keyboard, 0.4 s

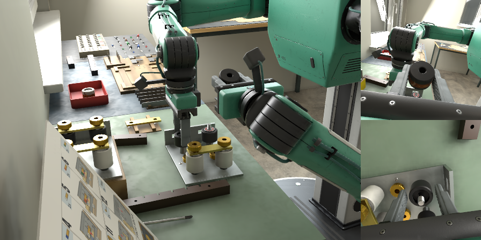R -10 451 883, 0 100 -1, -27 1 96, 50. L 85 266 754, -28 -2 96, 96 -1 28, 39. Base. Camera 504, -1 42 91, 100 3 0

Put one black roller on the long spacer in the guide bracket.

R> d6 r70 s3 q1 L> x10
